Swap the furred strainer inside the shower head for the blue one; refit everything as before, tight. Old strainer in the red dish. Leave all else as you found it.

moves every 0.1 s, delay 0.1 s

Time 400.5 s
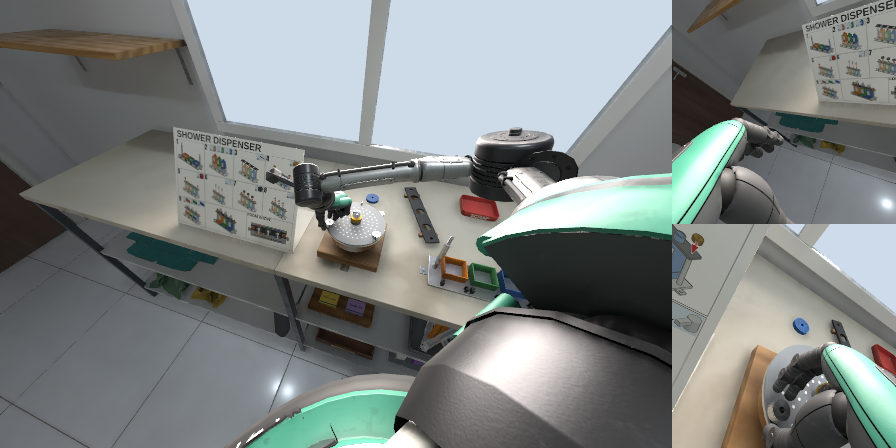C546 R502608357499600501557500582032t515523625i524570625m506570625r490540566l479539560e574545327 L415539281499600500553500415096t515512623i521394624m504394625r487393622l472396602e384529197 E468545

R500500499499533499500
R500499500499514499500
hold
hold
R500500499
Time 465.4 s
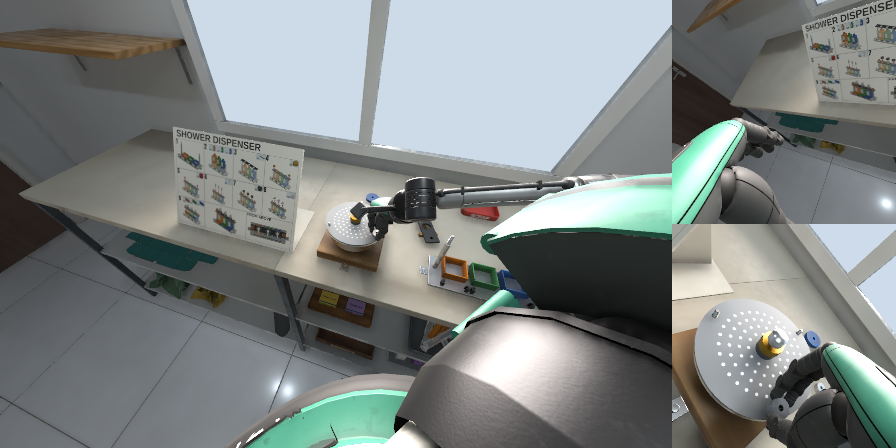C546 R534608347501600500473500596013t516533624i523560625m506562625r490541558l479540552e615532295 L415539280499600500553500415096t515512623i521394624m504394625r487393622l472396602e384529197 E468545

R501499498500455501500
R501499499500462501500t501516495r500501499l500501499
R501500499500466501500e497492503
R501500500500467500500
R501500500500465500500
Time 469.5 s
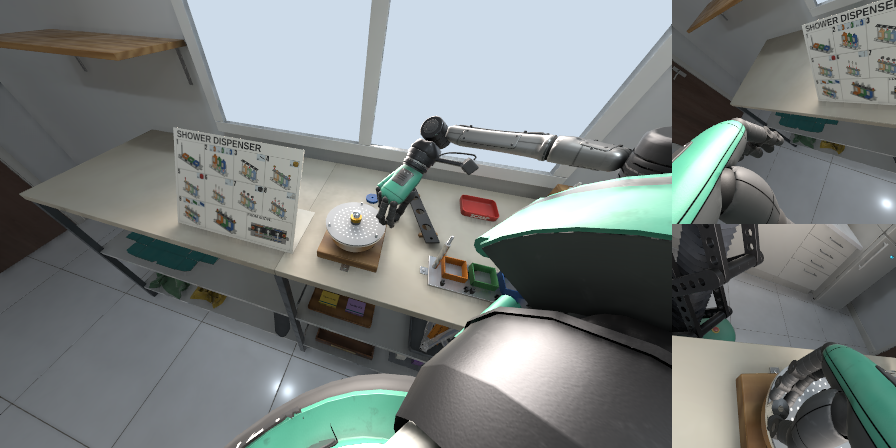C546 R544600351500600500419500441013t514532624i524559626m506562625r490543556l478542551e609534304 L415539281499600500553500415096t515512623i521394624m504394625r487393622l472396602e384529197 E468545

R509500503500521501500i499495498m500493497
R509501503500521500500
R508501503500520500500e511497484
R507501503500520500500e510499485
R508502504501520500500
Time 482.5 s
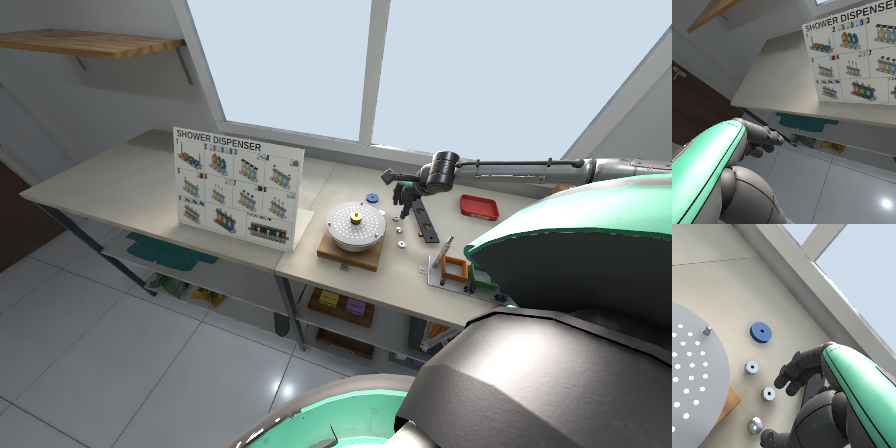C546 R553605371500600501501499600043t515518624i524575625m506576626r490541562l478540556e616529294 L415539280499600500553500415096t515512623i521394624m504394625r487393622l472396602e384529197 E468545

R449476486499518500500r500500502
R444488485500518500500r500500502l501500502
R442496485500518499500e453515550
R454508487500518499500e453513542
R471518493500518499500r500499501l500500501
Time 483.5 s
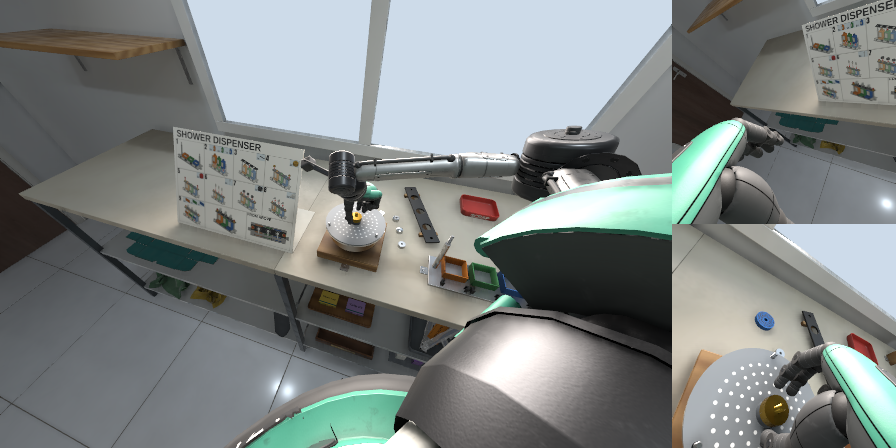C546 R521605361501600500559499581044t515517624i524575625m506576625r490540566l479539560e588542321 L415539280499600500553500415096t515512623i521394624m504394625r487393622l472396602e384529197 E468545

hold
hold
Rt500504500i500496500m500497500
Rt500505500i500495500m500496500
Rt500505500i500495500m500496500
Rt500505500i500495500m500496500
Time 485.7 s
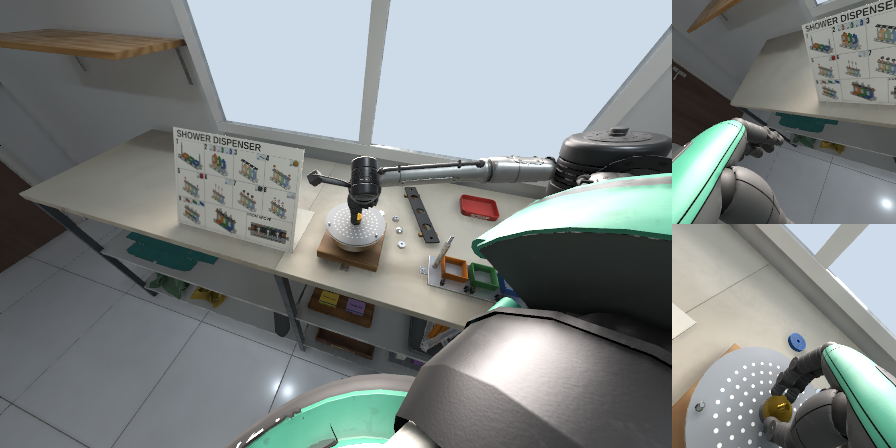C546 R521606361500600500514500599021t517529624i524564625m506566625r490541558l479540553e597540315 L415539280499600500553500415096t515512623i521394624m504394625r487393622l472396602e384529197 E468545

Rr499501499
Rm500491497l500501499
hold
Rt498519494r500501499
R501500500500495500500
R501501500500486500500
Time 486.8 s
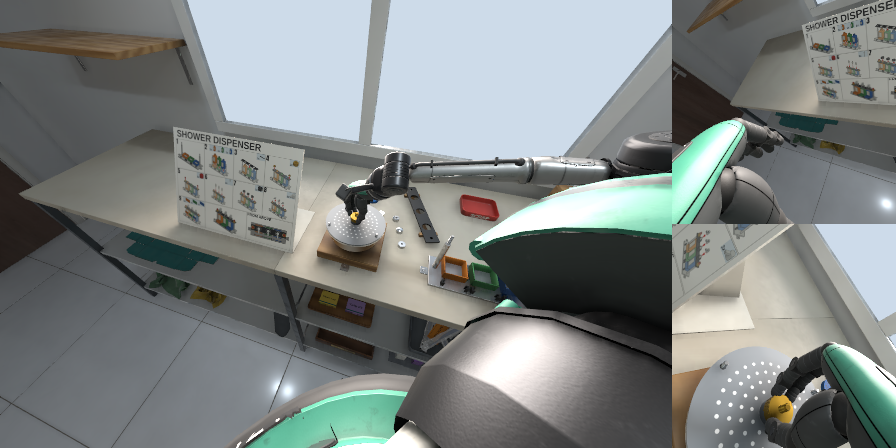C546 R521606361501600499451501587021t515529624i524563625m506567625r490542556l478542551e608535306 L415539281499600500553500415096t515512623i521394624m504394625r487393622l472396602e384529197 E468545

R502501501500460500500
R502501501500461500500
R502501502500460500500
R502501502500459500500
R502501502500455500500
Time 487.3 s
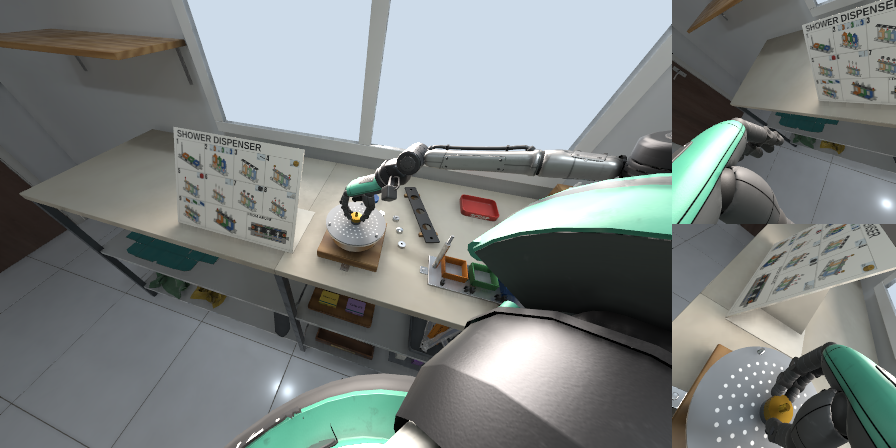C546 R521606361501600500406501535021t515529624i524563625m506567625r490542556l478542551e608535305 L415539281499600500553500415096t515512623i521394624m504394625r487393622l472396602e384529197 E468545

R502502502500448500500e475509525
R501502502499443500500
R501501502499440500500
R501501502499440499500e454509532
R500501502500440499500
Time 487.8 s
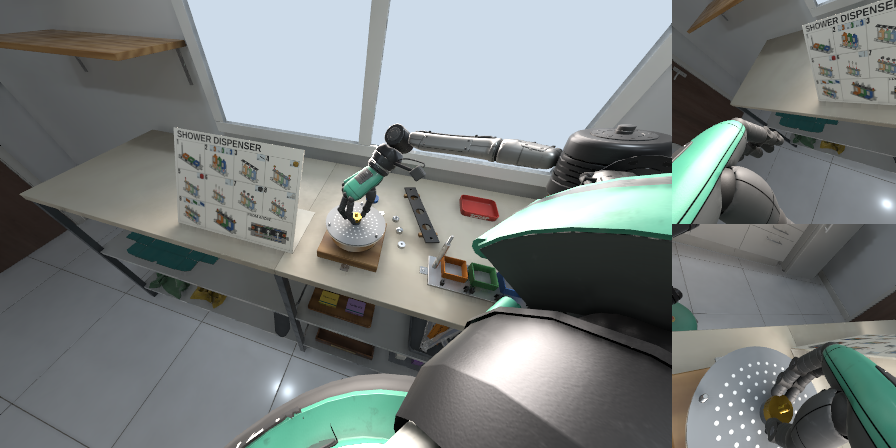C546 R522606361500600500414500449021t515529624i524563625m506567625r490542556l478542551e596540317 L415539281499600500553500415096t515512623i521394624m504394625r487393622l472396602e384529197 E468545

R500501502500440499500
R499501501500439499500
R499501501500439498500e457500516
R499501501500440498500
R499501500499450498500t500519494i499492498r500501499
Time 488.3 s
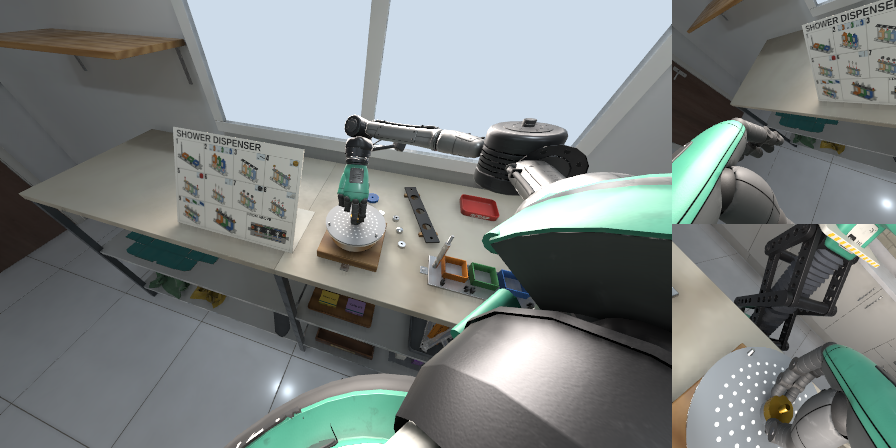C546 R522606361499600500501500400021t515529624i524563625m506566625r490542556l478542551e574542328 L415539280499600500553500415096t515512623i521394624m504394625r487393622l472396602e384529197 E468545

R499501500499472499500
R500501499500490499500
R500501499
hold
Rt500516495i499494498m500493497
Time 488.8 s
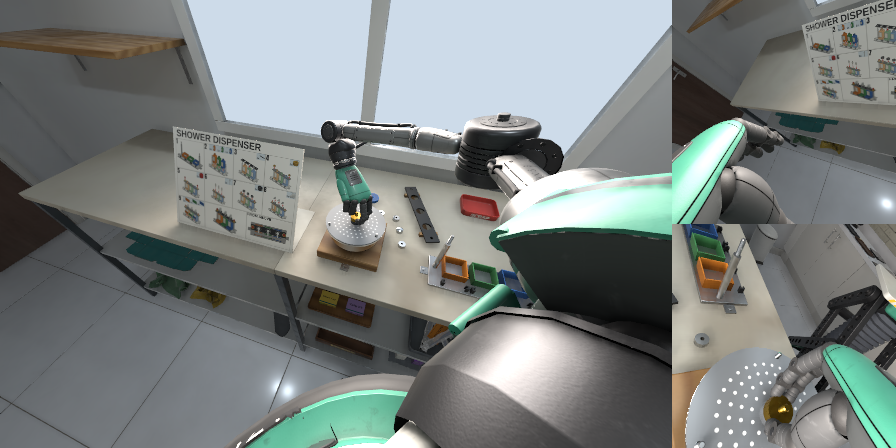C546 R522606361500600500544500410021t515529624i524563625m506566625r490543556l478542551e568541330 L415539280499600500553500415096t515512623i521394624m504394625r487393622l472396602e384529197 E468545

R500501500500501500500t500506498i500498499m500497499
R500501500500504500500t500499500i500501500m500501500
R500501500500510500500t500499500i500501500m500501500
R500501500500518500500t500498500i500502500m500502500
R500501500500533500500t500498500i500502500m500502500e513499496
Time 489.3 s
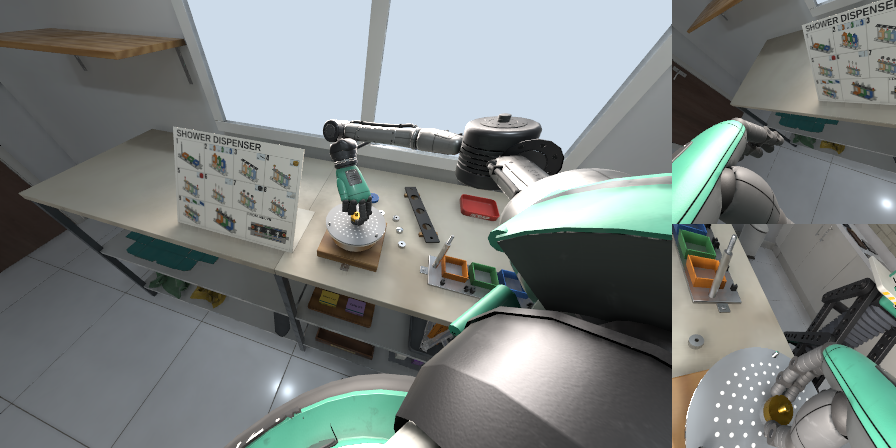C546 R522606361500600500536500407025t515526624i525564625m506568625r490543556l478542551e568541330 L415539280499600500553500415096t515512623i521394624m504394625r487393622l472396602e384529197 E468545

R500500500500548501500t500495500i500506500m500505500r500499501l500500501
R501499500500556501500t500493500i499511500m500509500r500498504l501498503
R501500499500557501500i499510500m500506500l501498505
R501499499500557501500i499505500m500502500r500499506l500499503e545495480
R500499499501558501500r500499505l500500502
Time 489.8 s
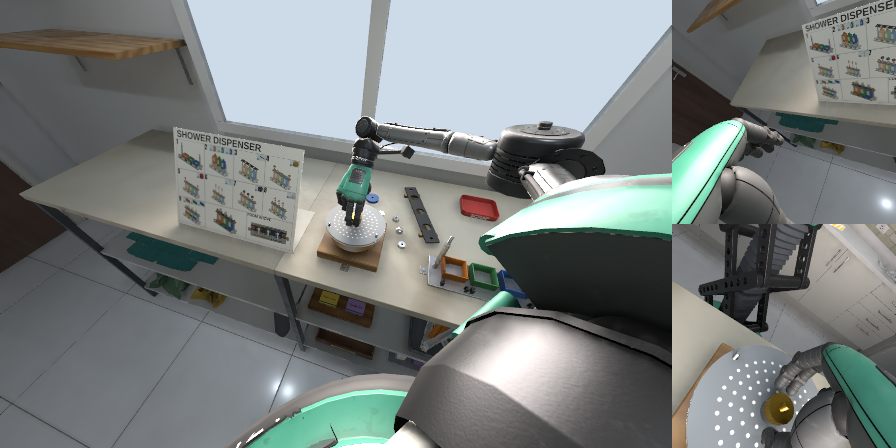C546 R522607361500600500454500411042t515519624i524576625m506576625r490541560l479540555e580542325 L415539281499600500553500415096t515512623i521394624m504394625r487393622l472396602e384529197 E468545

R500499499501558501500i500499500r500499504l500500502
R500499499500557501500r500500502
R500499499500556501500r500500502l500500502
R499499499501555501500
R499499499501550501500l500500502
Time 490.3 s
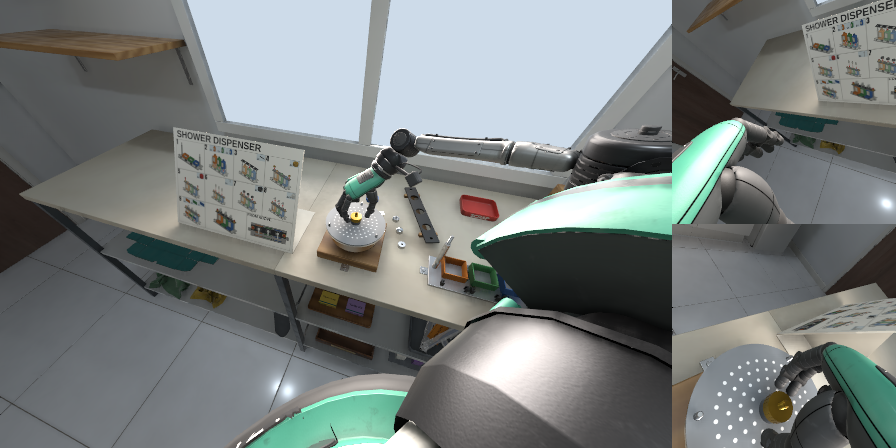C546 R522607361501600499400501490042t515518624i524576625m506575625r490540565l478540558e601538312 L415539281499600500553500415096t515512623i521394624m504394625r487393622l472396602e384529197 E468545

R499498499501545501500
R498499499501541501500
R498499498501539501500l501499501
R498499498500538501500
R499499500500540501500
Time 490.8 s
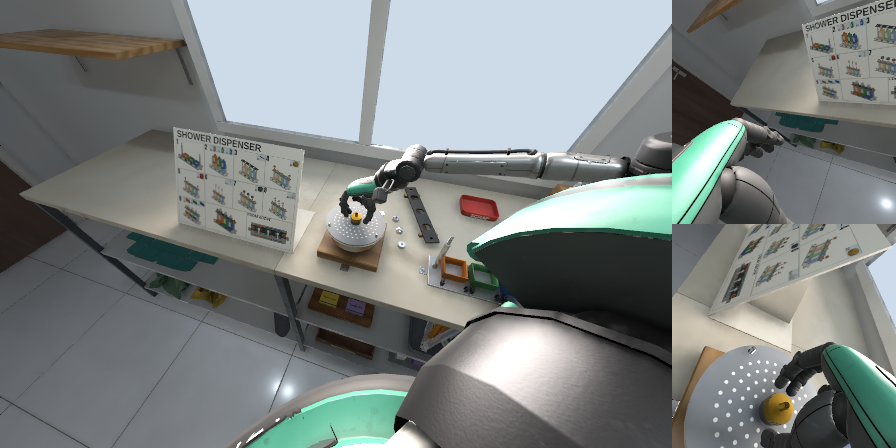C546 R521607361500600500421500561042t515518624i524576625m506575625r490540566l479539560e609534304 L415539281499600500553500415096t515512623i521394624m504394625r487393622l472396602e384529197 E468545

R499500501500542500500
R499500501500548500500
R499499501500553500500e478510524
R499499502501557500500
R499499503501558499500
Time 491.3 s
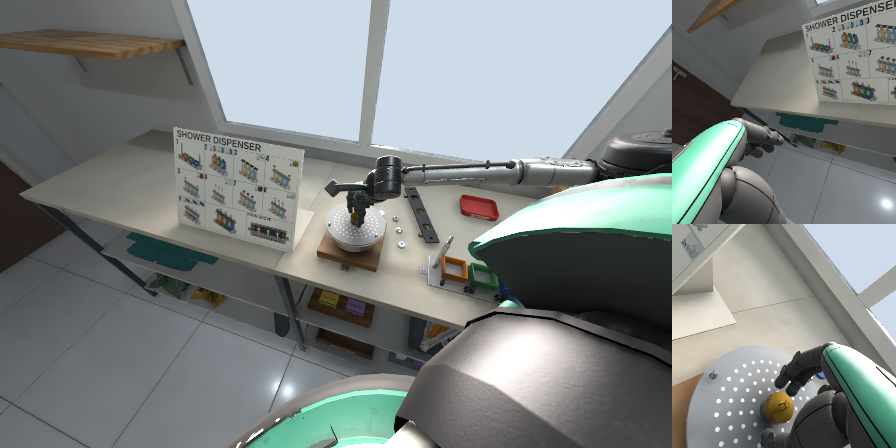C546 R521606361499600500490500599042t515518624i524576625m506575625r490540566l479539560e605537309 L415539280499600500553500415096t515512623i521394624m504394625r487393622l472396602e384529197 E468545

R499500502500558499500
R500500501499558499500e452513530
R500500500499558499500
R500499500499556499500
R500500499499538499500
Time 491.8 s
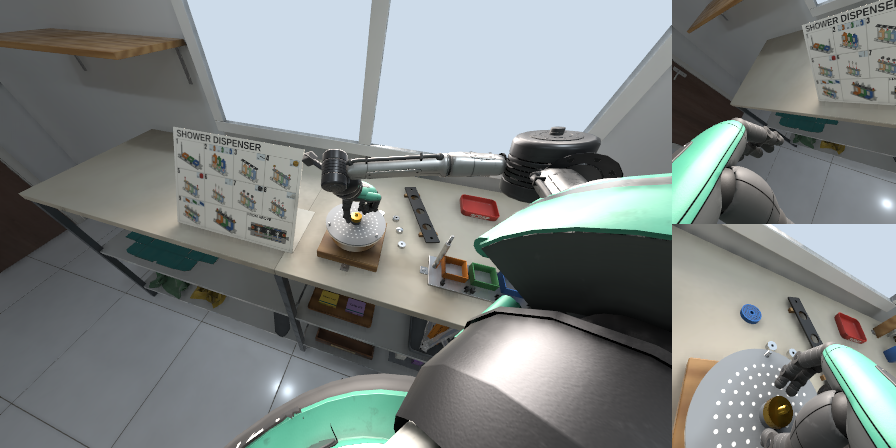C546 R521606362499600501578500562042t515518624i524576625m506575625r490540566l479539560e585543323 L415539280499600500553500415096t515512623i521394624m504394625r487393622l472396602e384529197 E468545

hold
R501500499499503499500
R501500499
hold
Rt500505500i500495500m500496500
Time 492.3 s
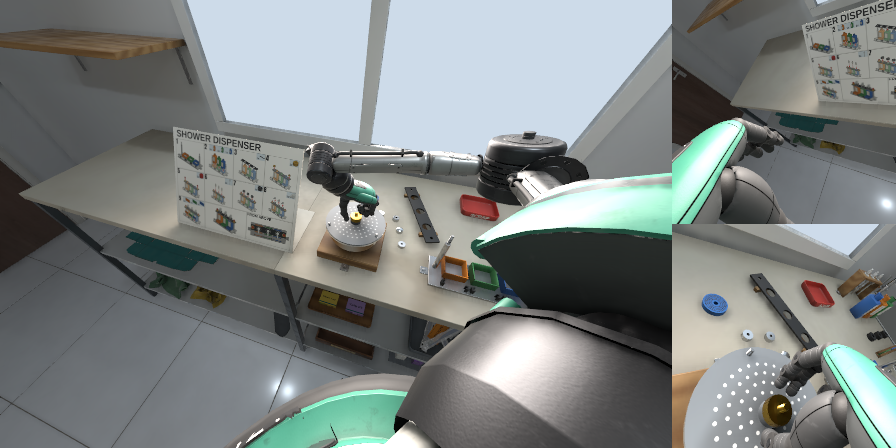C546 R521606361500600500591500542042t515518624i524576625m506575625r490540566l479539560e578546326 L415539280499600500553500415096t515512623i521394624m504394625r487393622l472396602e384529197 E468545

hold
Ri500495500m500496500
Rt500504500i500495500m500496500
Ri500496500m500496500
Rt500504500i500495500m500496500
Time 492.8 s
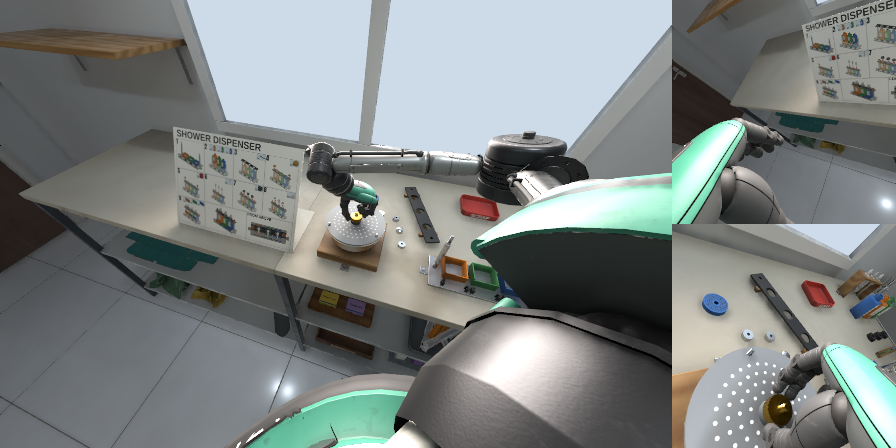C546 R521606361500600500591500542030t515524624i524568625m506570625r490540566l479539560e578546326 L415539280499600500553500415096t515512623i521394624m504394625r487393622l472396602e384529197 E468545

Rt500504500i500495500m500496500
Rt500504500i500495500m500496500
Rt500502500i500499500m500499500
Rt500510497i499496498m500496498r500500498l500500498
Rt501518495i499493497m500493497r500500497
Rt502519494i499491497m500491497r500500497l501500497
R500500500500496500500t502519494i498490497r500500497
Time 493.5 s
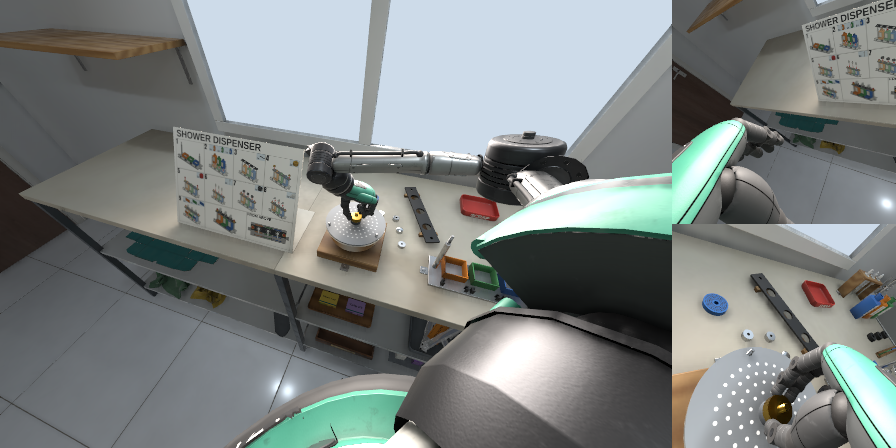C546 R521606361500600500591500542023t515528624i524564625m506567625r490540564l479539558e578546326 L415539280499600500553500415096t515512623i521394624m504394625r487393622l472396602e384529197 E468545

R500500500500489500500m499490496r500500497l501501497
R500499500500476500500r500500497
R500499500500459500500m500491497r500500497l500500498
R500500499500447500500t500518494r500501497l500500498
R500499499500443501500
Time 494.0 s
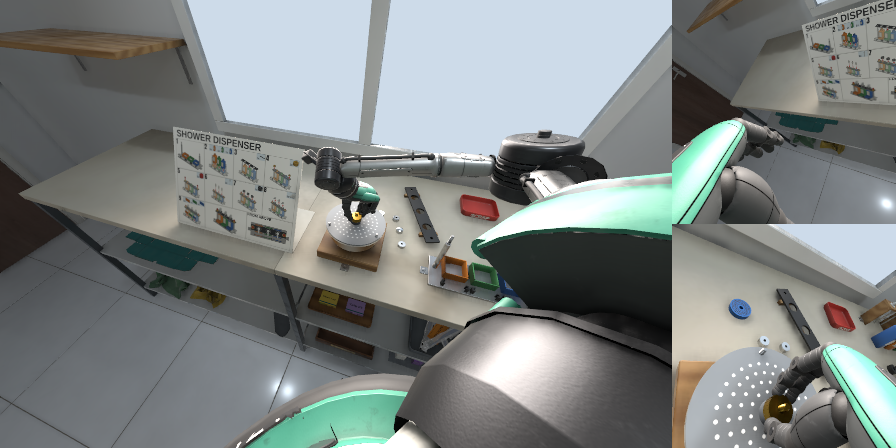C546 R521606361500600500573500569022t516529624i523564625m505566625r490540560l479540554e584544323 L415539280499600500553500415096t515512623i521394624m504394625r487393622l472396602e384529197 E468545

R501500499500443501500t500519494l500501498
R501500499500443500500r499501498
R501499498500443500500
R501500499500445501500
R501500499500449501500r500502499l500501499
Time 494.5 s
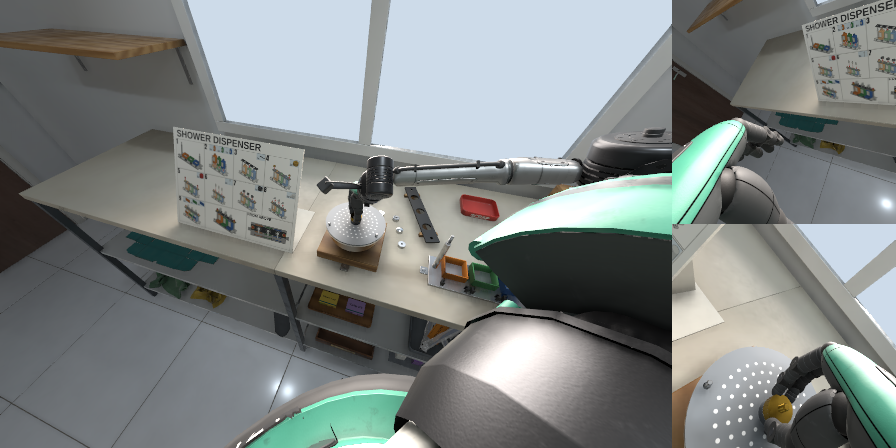C546 R521606361501600500482500598022t516529624i523564625m506566625r490541557l479540552e604537310 L415539280499600500553500415096t515512623i521394624m504394625r487393622l472396602e384529197 E468545

R501500499500454501500
R501500500500458501500
R502500501499461501500
R502500501500462500500
R502500501500460500500
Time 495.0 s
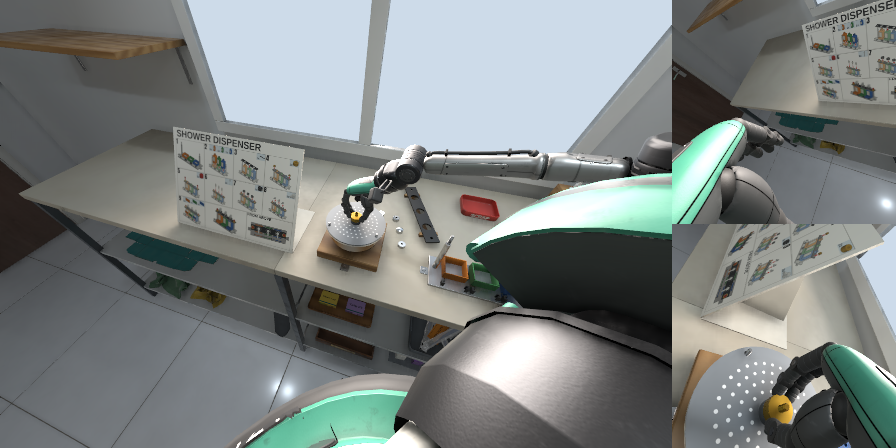C546 R521606361500600500417500556022t516529624i523564625m506566625r490543556l478541551e610534304 L415539280499600500553500415096t515512623i521394624m504394625r487393622l472396602e384529197 E468545

R502500501499457500500
R501501502499453499500t499518494e480507522
R501501502499448499500
R501500502499444499500
R501501502499442499500e459511531
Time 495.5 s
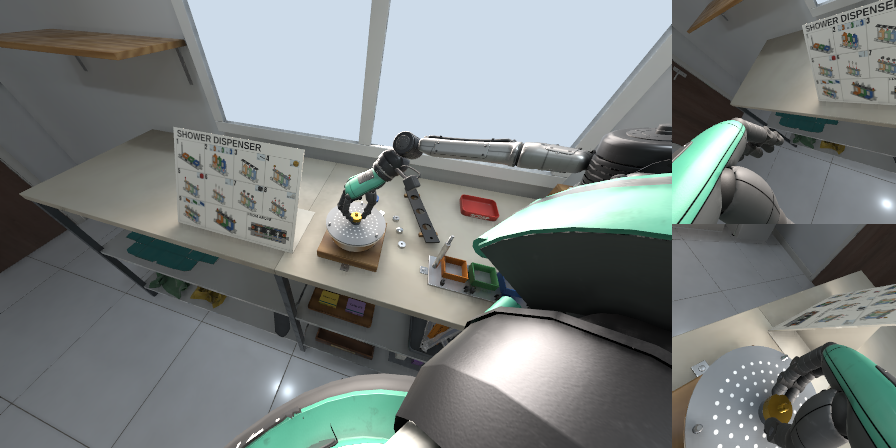C546 R521606361500600501402500481022t516529624i523564625m506566625r490543556l478541551e602537312 L415539281499600500553500415096t515512623i521394624m504394625r487393622l472396602e384529197 E468545

R501501502499441499500
R500500501499441499500
R500500501499442499500e452505524
R500500501499442498500
R500500501500442498500
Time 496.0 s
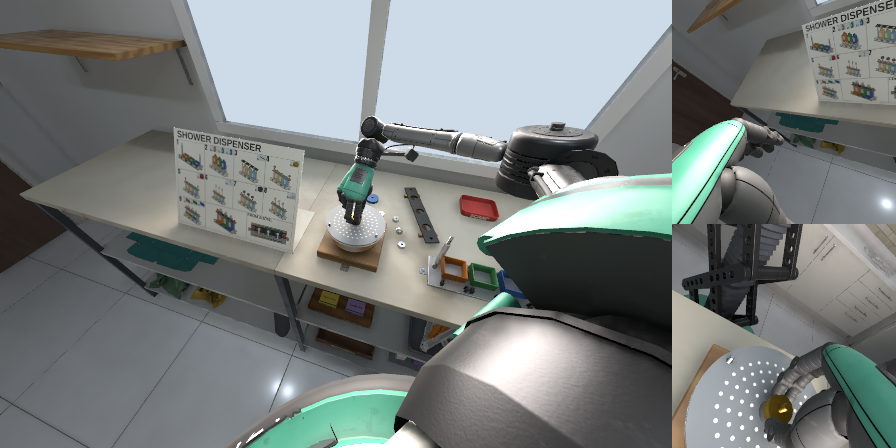C546 R521606361498600501463500407022t516529624i523564625m506566625r490543556l478541551e581542325 L415539281499600500553500415096t515512623i521394624m504394625r487393622l472396602e384529197 E468545

R500500501500442498500e466497511
R500500501499452498500
R500499500499473498500
R500500500500491498500
Rt499518495i499491498
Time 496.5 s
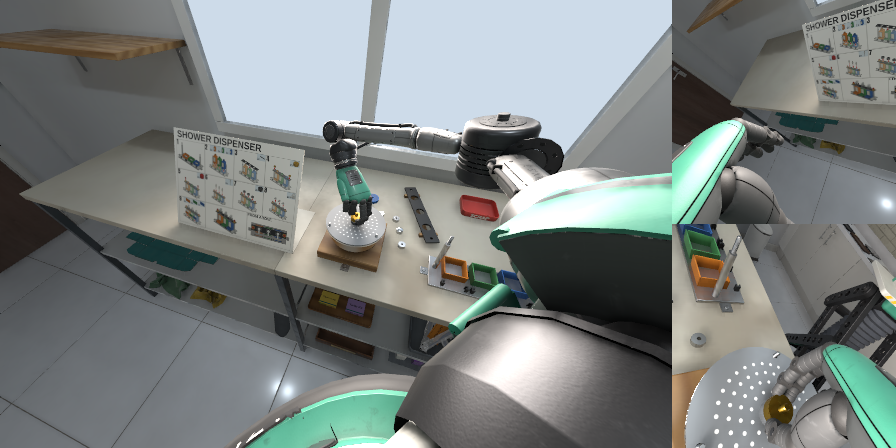C546 R522606361499600499543500410022t515529624i523564625m506566625r490543556l478541551e568541330 L415539281499600500553500415096t515512623i521394624m504394625r487393622l472396602e384529197 E468545

hold
R500500500500500500500t499515496i500493498m500492497
R500500500500501500500t500506498i500498499m500497499
R500500500500504500500t501500500i499501500m500501500
R500500500500510500500t501499500i499502500m500501500
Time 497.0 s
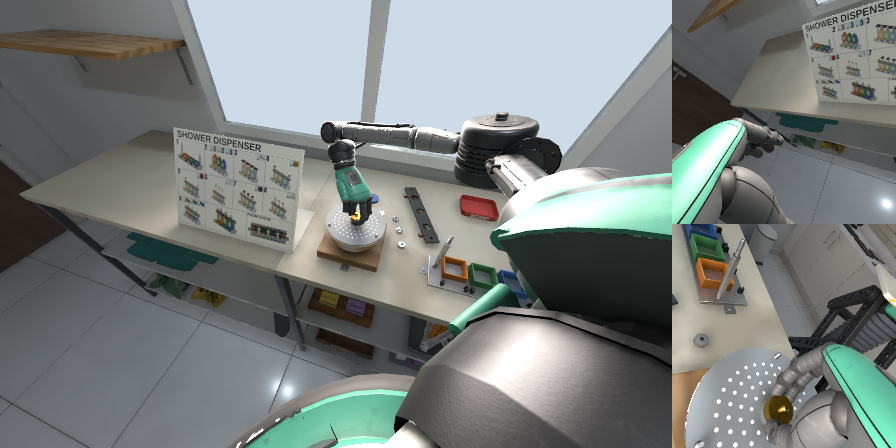C546 R521606361500600500544500410022t514528624i524564625m506566625r490543556l478541551e567541330 L415539281499600500553500415096t515512623i521394624m504394625r487393622l472396602e384529197 E468545

R500500500500518500500t501499500i499502500m500502500
R500500499500533500500t501498500i500502500m500502500
R500501499501547501500t500495500i500505500m500505500r500499501l500500501
R501500500501556501500t500492500i500509500m500507500r500498504l500500503e536498489
R501500500500558501500m500505500l500499503
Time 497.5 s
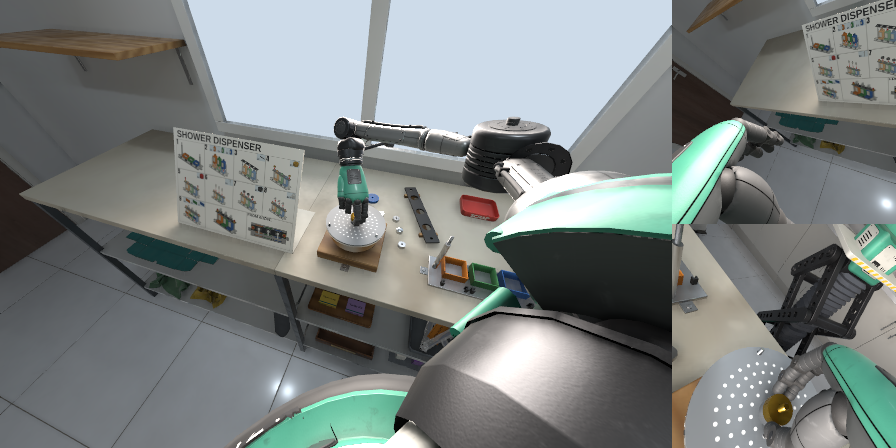C546 R521606361500600500502500400030t515524624i523568625m506571625r490543556l478541551e573542328 L415539281499600500553500415096t515512623i521394624m504394625r487393622l472396602e384529197 E468545

R501499499500558501500i500504500r500499507l501498505
R501499499500557501500t500499500r500499505l500499503
R500499499501557501500r500499504l500500503
R500499499501557501500r500500502l500500502
R500499499501557502500r500500502
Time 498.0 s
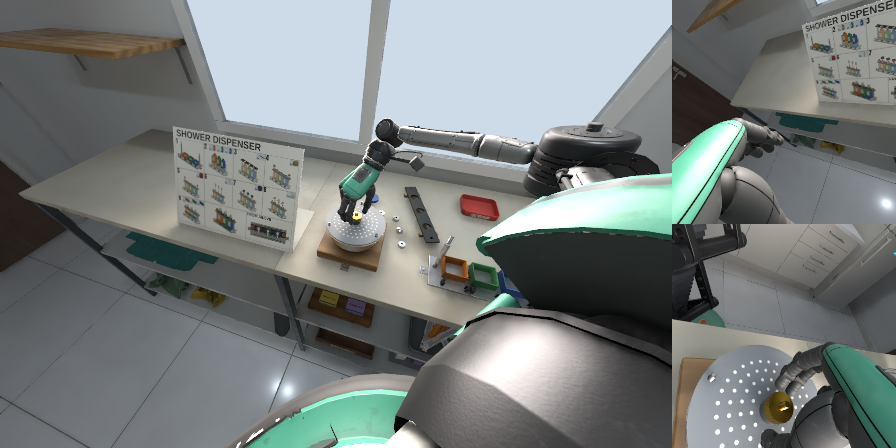C546 R522606361501600500417501444043t515518624i523575625m506576625r490540564l478540557e594540318 L415539280499600500553500415096t515512623i521394624m504394625r487393622l472396602e384529197 E468545

R500499499501555502500
R499499498500550501500l501500501
R498499498500545501500
R498499499501541501500
R498500499501539501500l500499501
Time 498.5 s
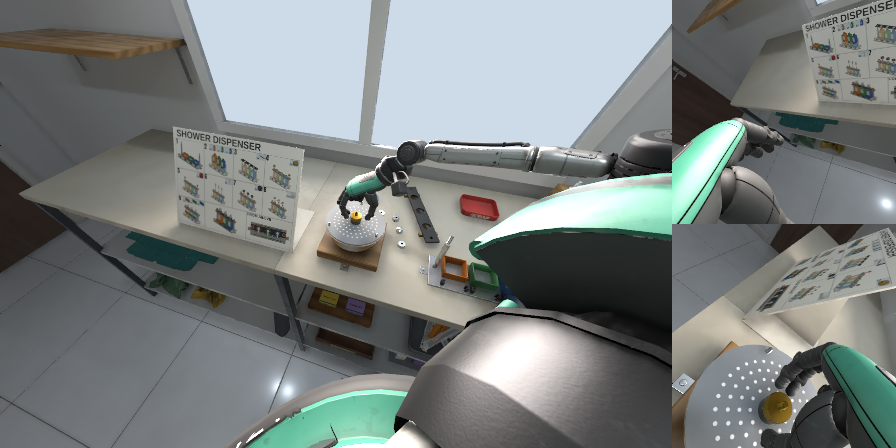C546 R522606361501600499405501531043t515518624i523575625m506576625r490540566l479540559e608535306 L415539280499600500553500415096t515512623i521394624m504394625r487393622l472396602e384529197 E468545

R499500499500538501500
R499500499500540501500
R499499501500542500500
R498499501500548500500
R499499502500554500500e477509525
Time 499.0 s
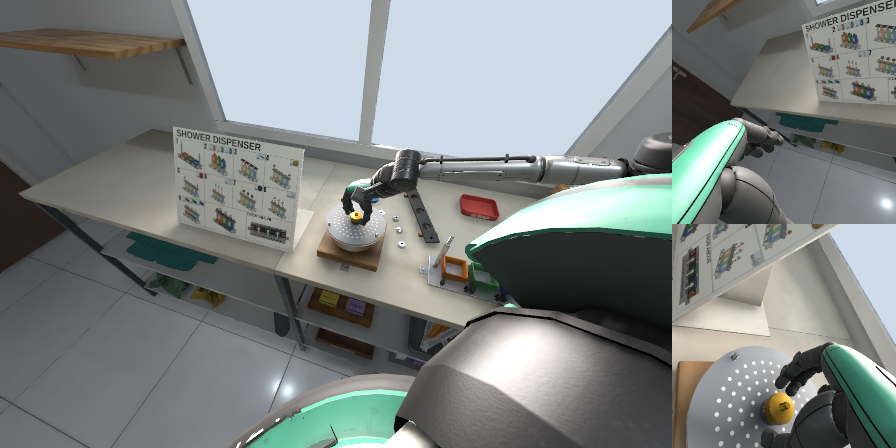C546 R521606361500600500447500585043t515518624i523575625m506576625r490540566l479539560e609535304 L415539280499600500553500415096t515512623i521394624m504394625r487393622l472396602e384529197 E468545

R499500501501557500500
R499499502501558499500
R500501501500558499500
R500500501499558499500e452513530
R501500501499558499500
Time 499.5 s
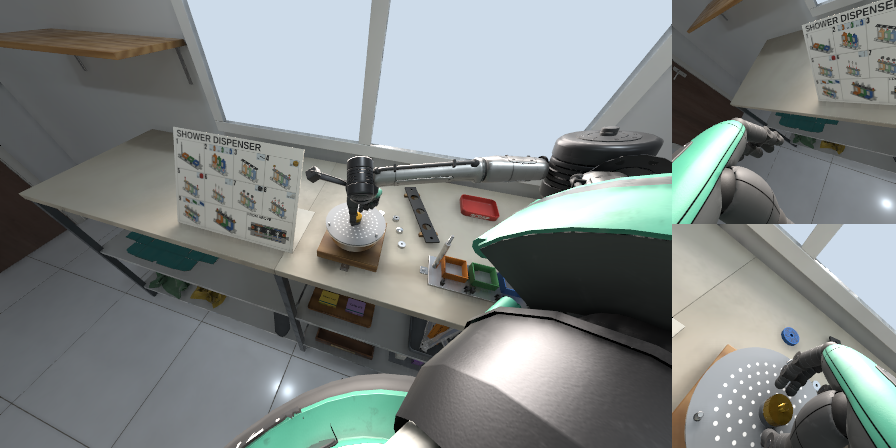C546 R521606361499600501539500592043t515518624i523575625m506576625r490540566l479539560e594541318 L415539280499600500553500415096t515512623i521394624m504394625r487393622l472396602e384529197 E468545

R500499501499555499500
R500500499499538499500
R500500499
hold
hold
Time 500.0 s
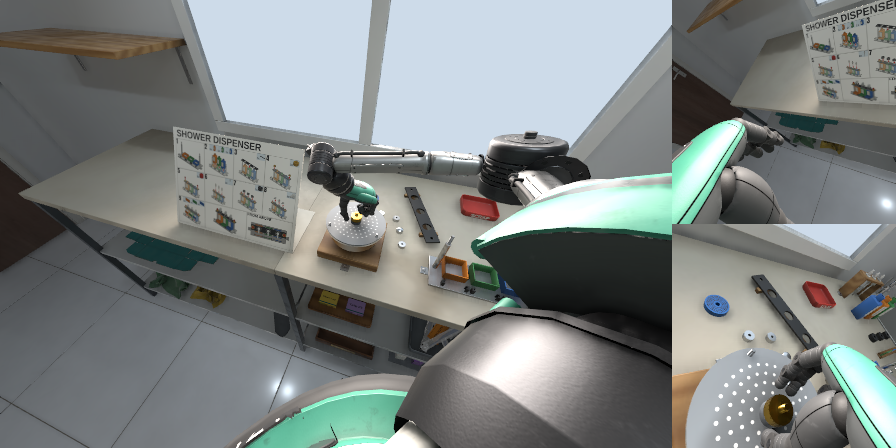C546 R521606361500600501591500542043t515518624i523575625m506576625r490540566l479539560e578546326 L415539280499600500553500415096t515512623i521394624m504394625r487393622l472396602e385529197 E468545

hold
Rt500502500i500498500m500498500
Rt500505500i500495500m500495500
hold
Rt500504500i500495500m500495500
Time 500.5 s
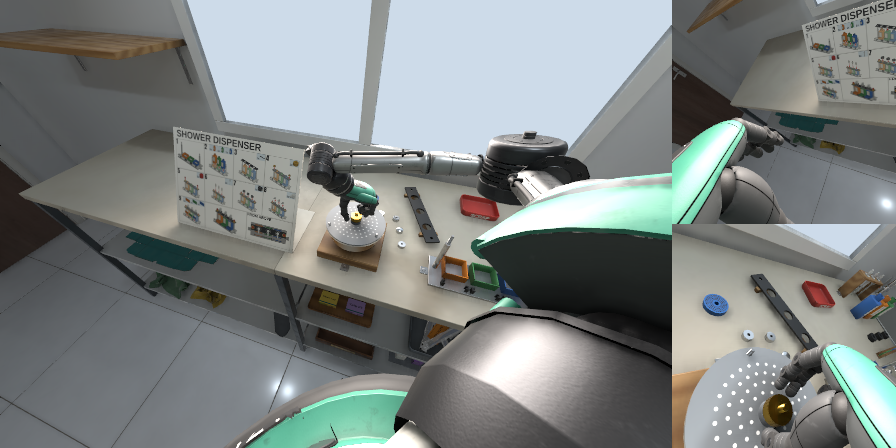C546 R521606361500600500591500542038t515520624i523573625m506573625r490540566l479539560e578546326 L415539280499600500553500415096t515512623i521394624m504394625r487393622l472396602e384529197 E468545

Rt500503500i501495500m500495500
Rt500503500i501495500m500495500
Rt500504500i500495500m500495500
Rt500504500i500495500m500500499
Rt500504500i500495500m500501500
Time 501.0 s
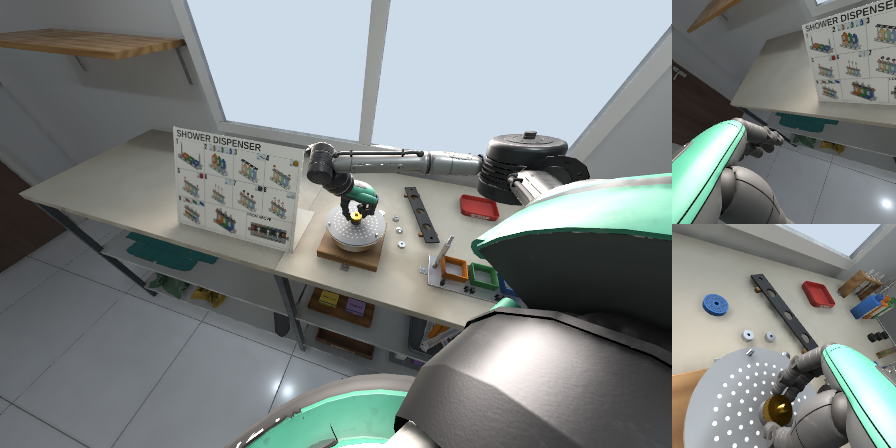C546 R521606361500600500591500542025t515526624i524565625m506567626r490540566l479539560e578546326 L415539280499600500553500415096t515512623i521394624m504394625r487393622l472396602e384529197 E468545

Rt500503499i500498499m500497499
Rt501510497i499495498m500493498r500500498l500501498
Rt501514496i498494497m500491497r500500497l501500497
Rr500500497l501501497
R500499500500493500500i499493499r500500497l501501497
R500499499500483500500i499493499r500500497
R500499499500467500500t501514496i499493498r500500497l500500498
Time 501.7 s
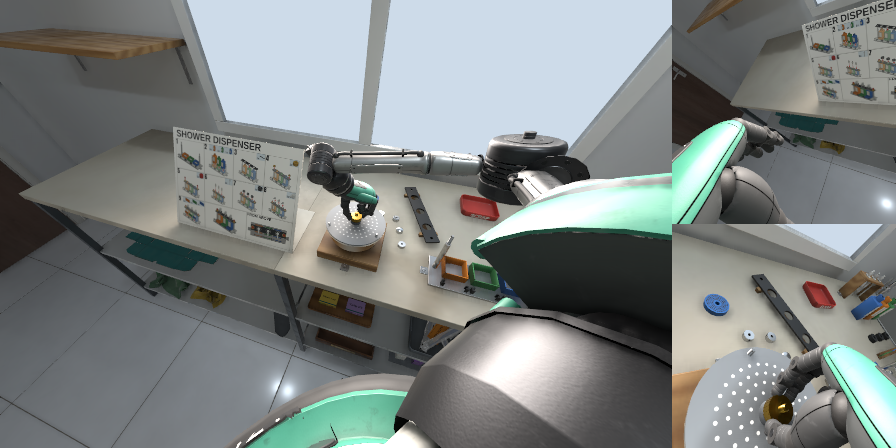C546 R521606361500600500589500545022t515528624i524564625m507566625r490540562l479540556e579546325 L415539280499600500553500415096t515512623i521394624m504394625r487393622l472396602e384529197 E468545

R500500499500453500500r500500497l500500498
R500500499500445500500t500515496l500500498
R500499498500443500500t501516496i499492498m499491498r500501497l500501498
R500499498500442500500t501518495m499491497l500501498
R500500498500442500500i498491497m499490496
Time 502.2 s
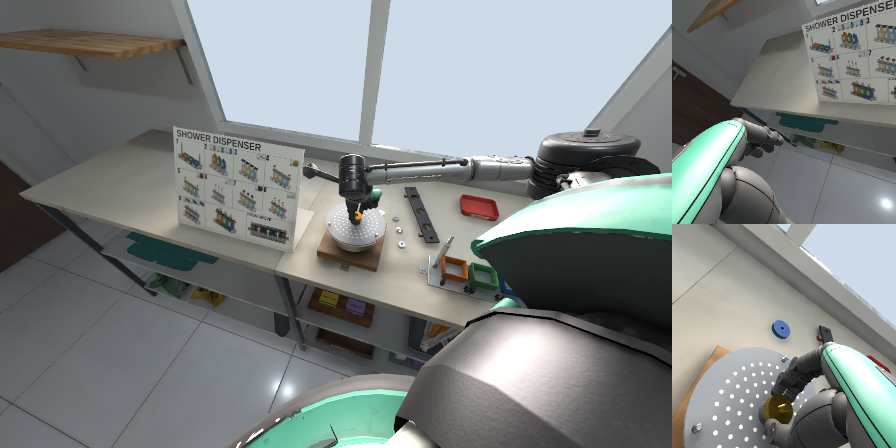C546 R521606361500600500532500595022t516528624i524564625m507566625r490540558l479540553e595541317 L415539280499600500553500415096t515512623i521394624m504394625r487393622l472396602e384529197 E468545

R501500499500444501500i498490497r499501499l500501499
R501500499499447501500
R502500499499451501500
R502500499500456501500t499518495r500502499
R502500500500460501500
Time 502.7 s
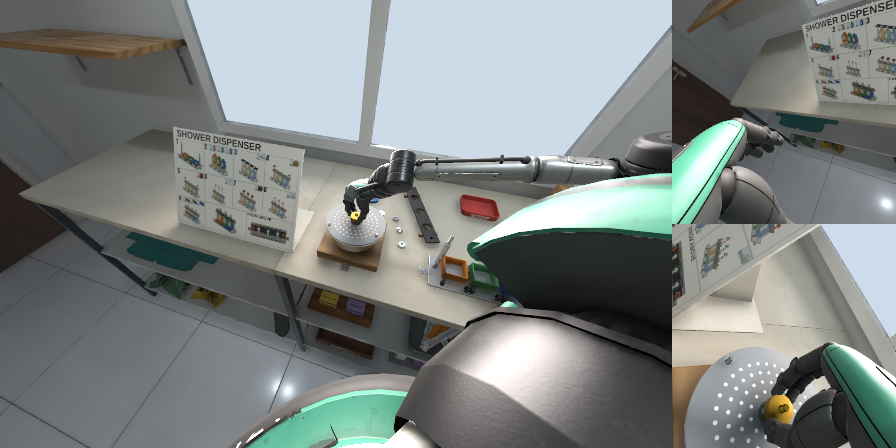C546 R521606361501600500441501581021t516529624i523564625m506566625r490542556l478542551e609534304 L415539280499600500553500415096t515512623i521394624m504394625r487393622l472396602e384529197 E468545

R502500501500462500500
R502500501500462500500
R502500501499459500500
R502500502499455500500
R502500502499450500500e476508525
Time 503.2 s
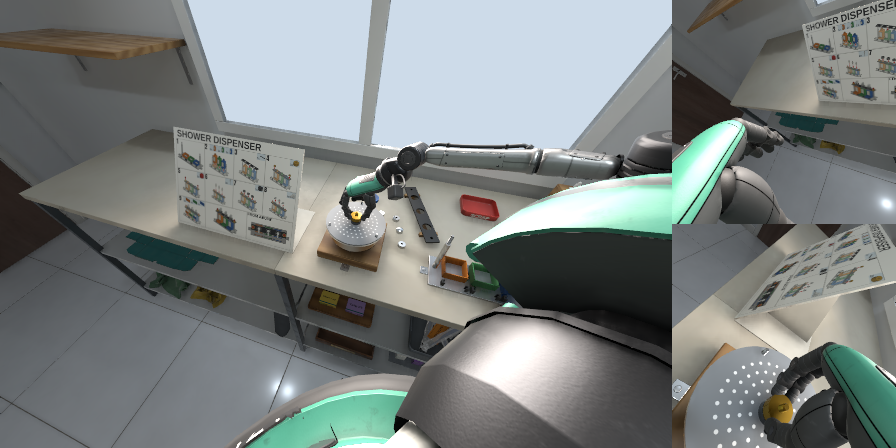C546 R521606361501600501403500524021t516529624i524564625m506566625r490543556l478542551e608535306 L415539280499600500553500415096t515512623i521394624m504394625r487393622l472396602e384529197 E468545

R501501502499446500500
R501500502499443499500
R501500502499442499500t498517494e456509532
R501500502498442499500
R500500502499442499500
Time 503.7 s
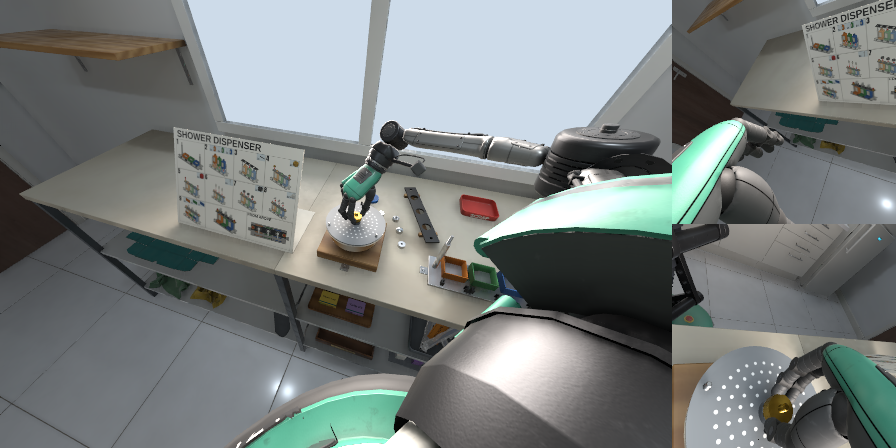C546 R521606361499600501423500436021t516529624i524564625m506566625r490543556l478542551e593540319 L415539281499600500553500415096t515512623i521394624m504394625r487393622l472396602e384529197 E468545

R500500501499442499500
R500500501499442498500e456500517
R499500501499442498500
R499499501500444498500
R499499501500462499500
